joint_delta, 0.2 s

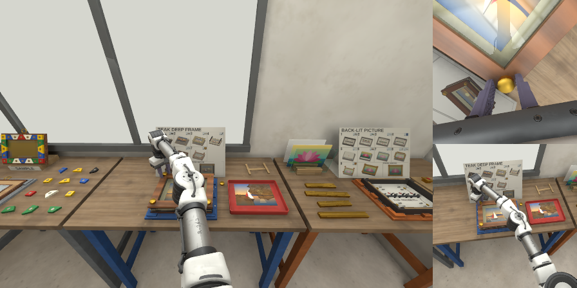R joints -9 86 -78 31 78 -94 168, 889 288 68, -1 0 -100, -78 62 1, 35. Torso joints 676. Base. Camera 260 1 630, 86 1 -51, 1 -100 0

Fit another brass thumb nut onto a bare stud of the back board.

R499500500499499501496506 B500500500
